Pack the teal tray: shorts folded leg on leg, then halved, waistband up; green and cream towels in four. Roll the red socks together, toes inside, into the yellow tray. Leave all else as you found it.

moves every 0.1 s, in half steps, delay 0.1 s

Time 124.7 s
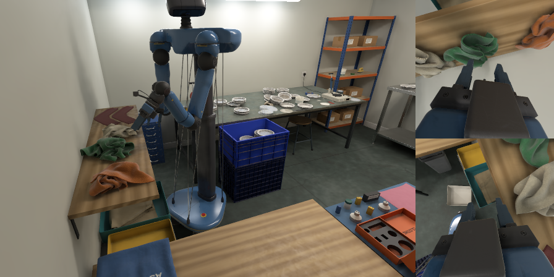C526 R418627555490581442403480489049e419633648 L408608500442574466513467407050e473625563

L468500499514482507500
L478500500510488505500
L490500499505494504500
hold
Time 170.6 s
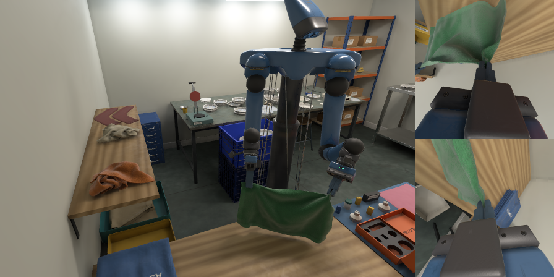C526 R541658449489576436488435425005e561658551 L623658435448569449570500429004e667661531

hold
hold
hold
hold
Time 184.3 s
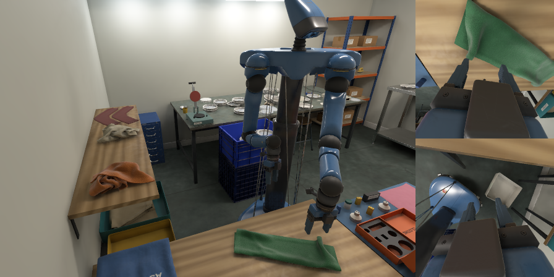C526 R586697512500597478420487442048e566665598 L609693421497600501400497491070e644630494

R508498509 L499498498500508496500
hold
hold
hold
hold
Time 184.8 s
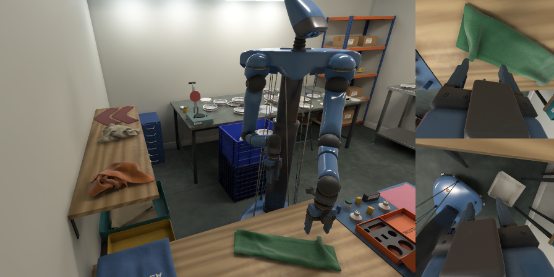C526 R587697513501598479419489443051e565665599 L609693421500600500400500496070e642628493

hold
B501501495
B503504481
B506508463
B509512450
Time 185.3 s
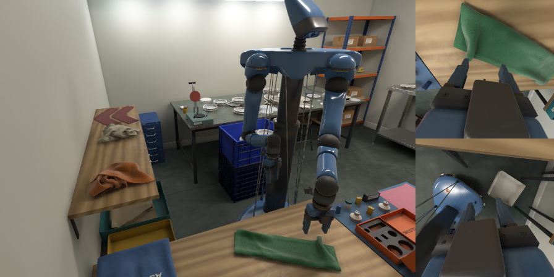C526 R586697514501598479417489445051e566665599 L605693421499600500400499498070e641628492

B510513446
B509511452
B506507466
B502503484
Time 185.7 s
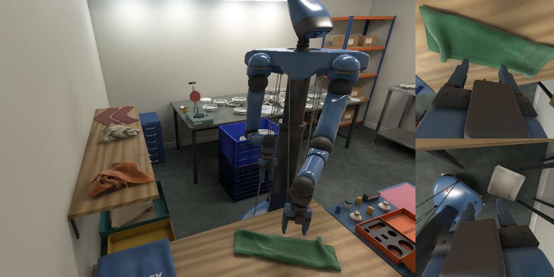C526 R578697515497598479410489458051e572665603 L583693420500600501401499514070e629628486

hold
hold
hold
hold
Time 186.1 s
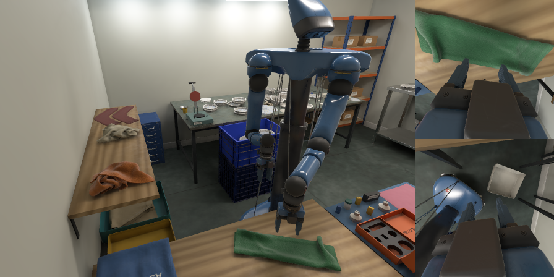C526 R576697516497598479409489461051e572665604 L579693421500600500401500517070e626628485

hold
hold
hold
hold
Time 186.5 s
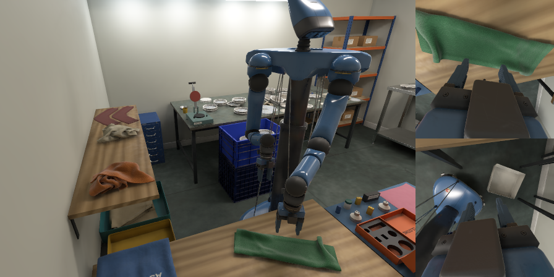C526 R576697516497598479409489461051e572665604 L579693421500600501401499517070e626628485

hold
R500508500e500508500 L500508500e500508500
R500524500e500524500 L500524500e500524500
R500540500e500538500 L500540500e500538500
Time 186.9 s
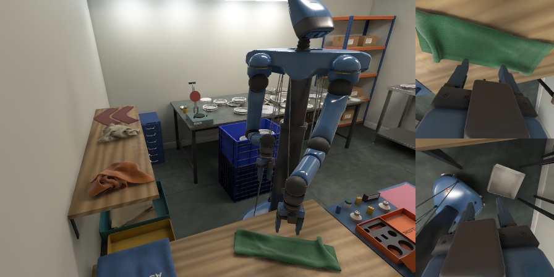C526 R576698516497598479409489461051e572665604 L579694421499600500401499517070e626629485

R500546500e501542502 L500548500e500542500
R500546500e499540503 L500546500e500540500
R500540500e500540500 L500538500e500538500
R501526502e501538497 L500524500e500538500
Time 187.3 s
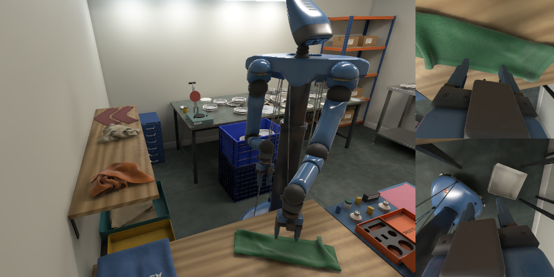C526 R576708516497598479409489461051e572674605 L579704421500600501401500517070e626637485

hold
R500500500 L500500500
hold
hold
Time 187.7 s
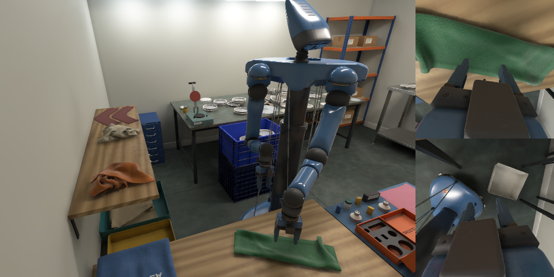C526 R576711516497598479409489461051e572679604 L579707421499600500401499517070e626642485

hold
L500506500
L500512500
L498518501500502500500
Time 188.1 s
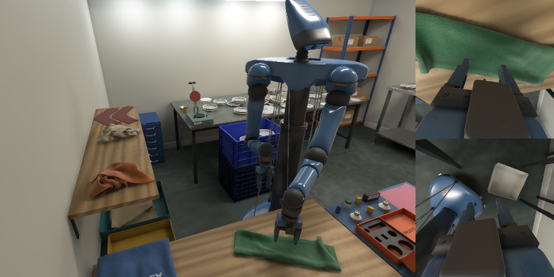C526 R576711516497598479409489461051e572678604 L579708421500600501401500517070e626642485

L499524503
L499528503500502500500
L499526503499502498500
L499520503
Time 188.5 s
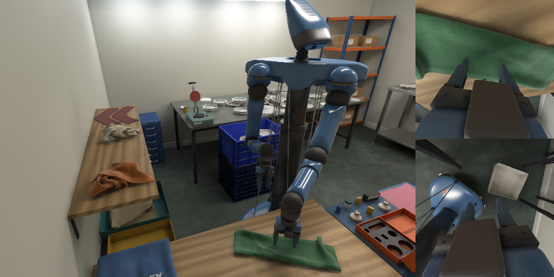C526 R576711516497598479409489461051e572679604 L579713421500600501402500518070e626641484

L500514500498502501500
L500506500
hold
hold
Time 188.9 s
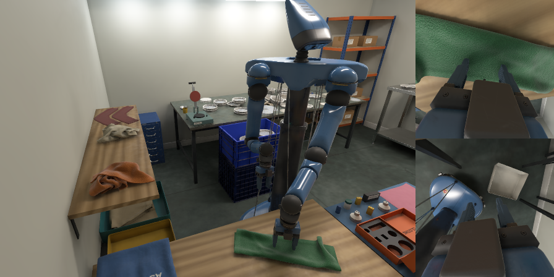C526 R576711516497598479409489461051e572679604 L578716422500600500402500519070e625641484

L500500500
hold
L500502500
L500508500
L500510500
hold
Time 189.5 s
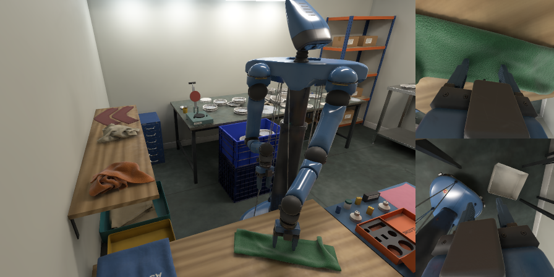C526 R576711516497598479409489461051e572679604 L578717422500600500402500519070e625641484

hold
L500502500
L500504500
L500504500
L500504500
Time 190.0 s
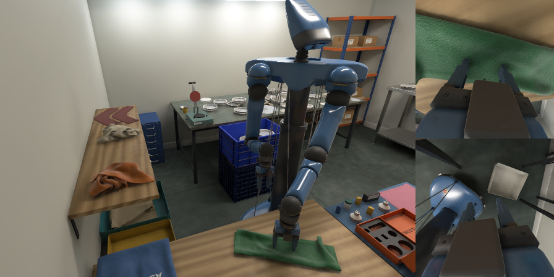C526 R576711516497598479409489461051e572678604 L578718422500600500402500519070e625640484

hold
L501504502502500499492
L501506502
L500506500500500500500
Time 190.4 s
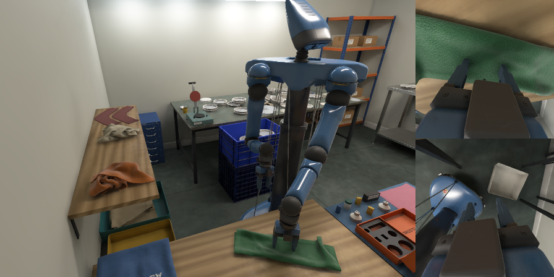C526 R577711516497598479409489461051e572678604 L578718422500600500402500519070e625639483

hold
hold
hold
L501506502500500500495
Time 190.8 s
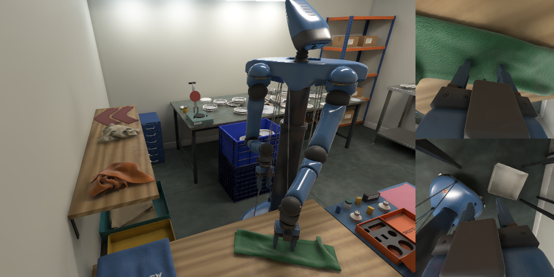C526 R577711516497598479409489461051e572678604 L578718421500600500402500519062e625639483

hold
L502506503502500499493
hold
L501508502500500500494
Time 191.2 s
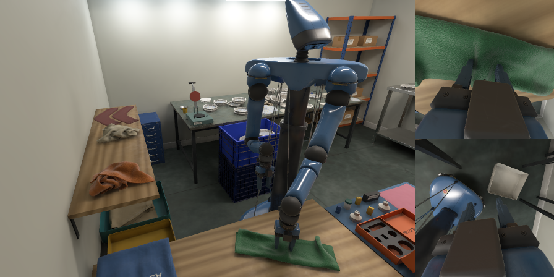C526 R577711516497598479409489461051e572679604 L578718422500600500402500519051e625639483

hold
L503506501502500499494
hold
L501506502500500500494
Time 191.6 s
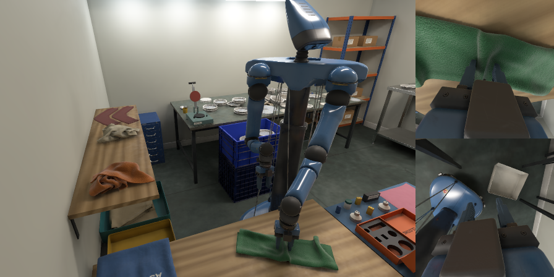C526 R577711516497598479409489461051e572678604 L578718422500600500402500519039e624638483

L501506502
L501508502500500500493
hold
L504506502502500499494
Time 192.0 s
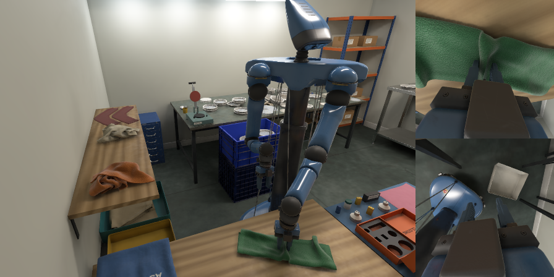C526 R577711516497598479409489461051e572678604 L578718421500600500402500519028e625639483

hold
L501506502500500500494
hold
L502506503502500499493
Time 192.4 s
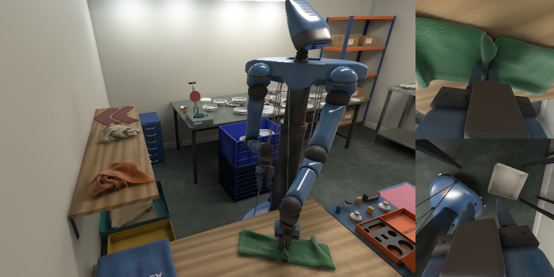C526 R576711516497598479409489461051e572679604 L578718421500600500402500519017e625639483

hold
L501506502500500500495
hold
hold
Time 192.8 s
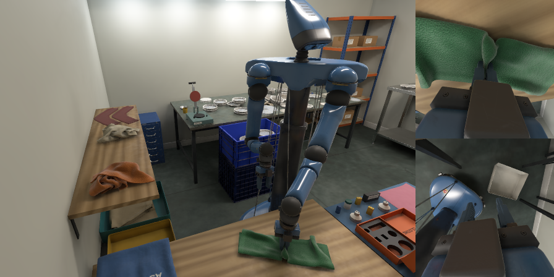C526 R577711516497598479409489461051e572679604 L578718421500600500402500519009e625639483

hold
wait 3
L501508502
hold
L501506502
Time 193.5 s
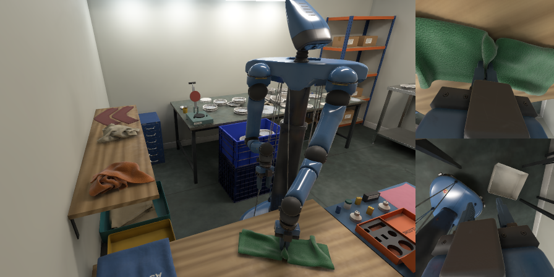C526 R577711516497598479409489461051e572678604 L578718421500600500402500519009e625639483

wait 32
L501508502
hold
L501506502
hold
hold
hold
hold
hold
hold
hold
hold
hold
hold
hold
hold
hold
hold
hold
hold
hold
R500496500 L501502502
R500482500e500484500 L501490502e500482500
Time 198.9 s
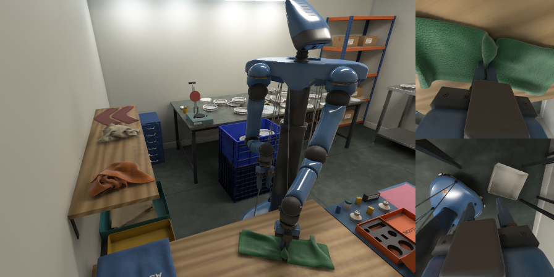C526 R577711516497598479409489461051e572679604 L578718421500600500402500519009e625639483

R499466498e500466500 L501472502e499462498
R500454500e501456497 L501454502e500458500
R501450502e501458497 L501450502e502462503
R501452502e501460497 L501452502e501462502
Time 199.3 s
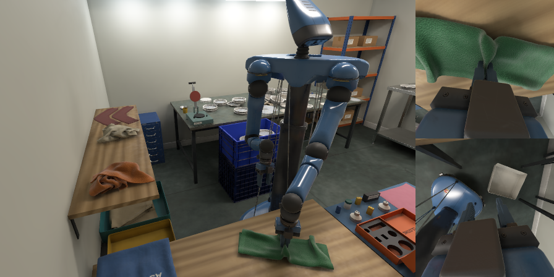C526 R576704516497598479409489461051e573672604 L578712421500600500402500519009e625633484

R500464500e501460502 L500460500e499458498
R500480500e500466504 L500478500e495458496
hold
hold
